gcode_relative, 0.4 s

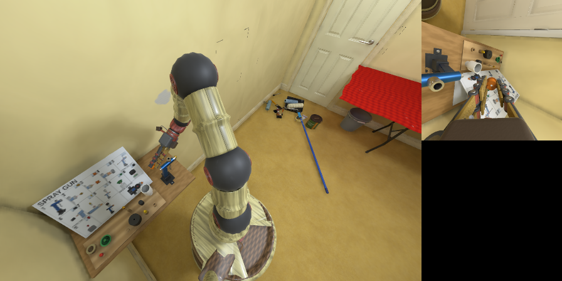R 487 22 251, 7 81 -58, -21 58 79, 23. Base. Camera 23 132 956, 37 -47 -80, -78 -62 0

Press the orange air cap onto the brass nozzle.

G91 G1 X-2.4 Y-106.3 Z-6.1 A14.6 B5.9 C-2.3 S15.4
